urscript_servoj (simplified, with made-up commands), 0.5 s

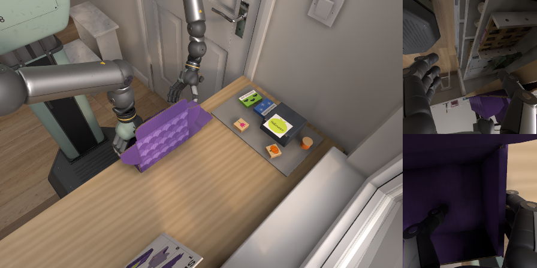R joints 85 -11 -117 88 -71 -15 -78, 432 78 804, 20 -10 -97, -5 -100 9, 76, tips 0 -47 144, 23 47 147, 0 47 147, -23 48 147. L joints 55 85 -118 101 -3 22 -80, 338 374 743, 29 -61 -74, 95 8 31, 101, tips 0 59 146, 23 -60 147, 0 -59 147, -23 -60 147. Torso joints 764. Base. Camera 904 -109 1608, -38 41 -83, 69 72 5
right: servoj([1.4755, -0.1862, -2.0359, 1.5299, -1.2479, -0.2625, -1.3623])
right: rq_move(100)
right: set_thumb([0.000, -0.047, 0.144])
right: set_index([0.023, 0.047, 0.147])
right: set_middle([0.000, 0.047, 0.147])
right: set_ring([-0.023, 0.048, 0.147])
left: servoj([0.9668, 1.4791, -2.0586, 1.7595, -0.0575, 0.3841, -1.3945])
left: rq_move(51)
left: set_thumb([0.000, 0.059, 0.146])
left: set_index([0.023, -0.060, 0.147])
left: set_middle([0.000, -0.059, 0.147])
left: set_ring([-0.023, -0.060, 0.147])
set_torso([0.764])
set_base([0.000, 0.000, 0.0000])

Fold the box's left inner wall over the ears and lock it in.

right: servoj([1.4647, -0.2091, -2.0503, 1.4949, -1.2581, -0.2505, -1.3721])
right: rq_move(88)
right: set_thumb([0.000, -0.053, 0.145])
right: set_middle([0.000, 0.048, 0.147])
right: set_ring([-0.023, 0.047, 0.147])
left: servoj([1.1080, 1.5656, -1.9123, 1.8307, -0.4628, 0.4513, -1.4288])
left: rq_move(140)
left: set_thumb([0.000, 0.044, 0.144])
left: set_index([0.023, -0.048, 0.147])
left: set_middle([0.000, -0.048, 0.147])
left: set_ring([-0.023, -0.048, 0.147])
set_base([0.000, 0.000, 0.0001])
